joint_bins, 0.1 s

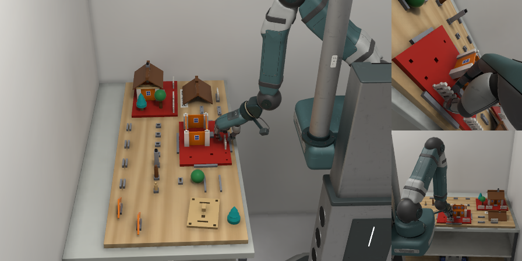R joints -68 42 138 -44 -26, 222 401 52, 31 7 -95, 2 100 8, 7, tips 15 31 125, 15 62 125, 7 44 72. Torso joints 687. Base. Camera -1182 525 1118, 81 -1 -59, -2 -100 -1

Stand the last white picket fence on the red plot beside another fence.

128 120 131 133 128 15 128 128 128 128 128 128 128 128 129 128 128 128 128
